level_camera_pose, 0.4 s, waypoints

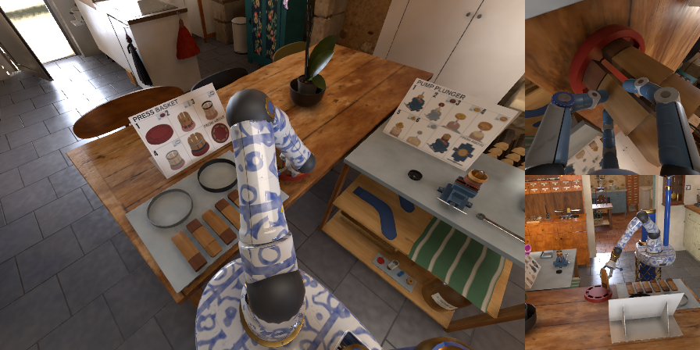R 131 697 673, -1 72 69, 2 -69 72, 34, tips 0 -15 141, 30 8 145, -29 7 145. Base. Camera 1585, 0 76 65, 100 0 0
R533674418499572569502431572034t500500500i500500500m500500500 B500500500

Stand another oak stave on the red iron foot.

R533678418500572569502431572018i480498493m520497493
